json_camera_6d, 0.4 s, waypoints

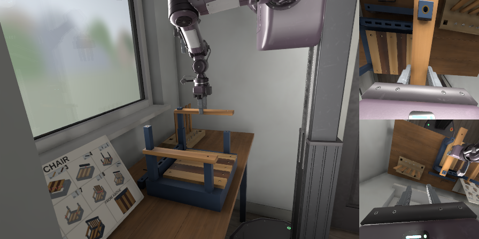R 22 -375 1155, 7 96 28, -3 29 -96, 40. L 112 -45 1020, 9 95 29, 41 -30 86, 42. Base. Camera 546, -7 -96 -29
{"right": {"position": [0.022, -0.375, 1.155], "rotation": [0.997, -0.062, -0.052, -0.032, 0.288, -0.957], "gripper": 0.040}, "left": {"position": [0.112, -0.045, 1.020], "rotation": [-0.907, -0.045, 0.419, 0.413, -0.296, 0.861], "gripper": 0.042}, "base": [0.000, 0.000, 0.000]}

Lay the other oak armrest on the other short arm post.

{"right": {"position": [0.022, -0.375, 1.155], "rotation": [0.997, -0.062, -0.052, -0.032, 0.287, -0.957], "gripper": 0.040}, "left": {"position": [0.116, 0.006, 1.035], "rotation": [-0.907, -0.055, 0.417, 0.413, -0.301, 0.859], "gripper": 0.032}, "base": [0.000, 0.000, 0.000]}
